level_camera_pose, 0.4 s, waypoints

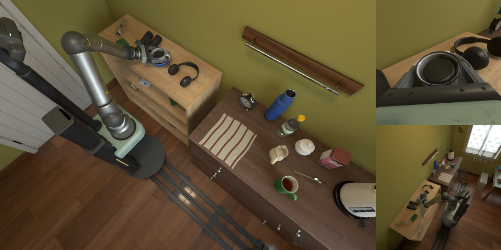R -205 871 879, 91 34 24, 26 0 -97, 99. Base. Camera 1844, -2 92 40, 100 2 0
R449718470591534524526500403099 B500500500

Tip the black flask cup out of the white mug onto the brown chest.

R449718470591534524526500403096
